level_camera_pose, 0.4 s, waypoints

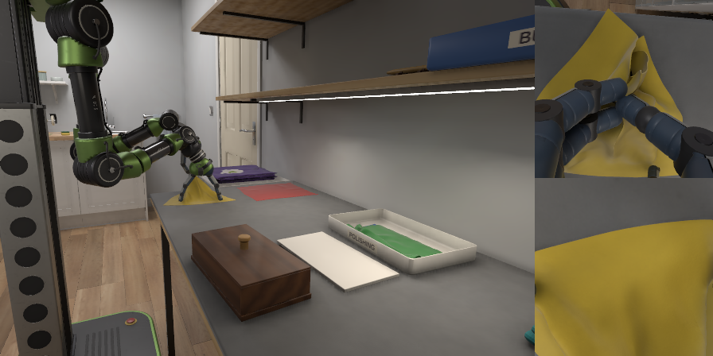R -254 328 1236, -5 100 -1, -97 -5 -24, 126, tips 0 -75 145, 12 74 146, -12 74 147. L -312 257 1377, 6 100 3, 91 -7 41, 0, tips 0 3 144, 12 -6 146, -12 -7 145. Base. Camera 1147, 0 20 98, 100 -1 0
R437582559495600499403495476126t500500500i500500500m500500500 L422564594506600503591493541000t500500500i500500500m500500500 B500500500

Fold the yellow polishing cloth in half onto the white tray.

R437581559494600499403493476126t500499500m500501499 Lt500478486i500519491m500516492
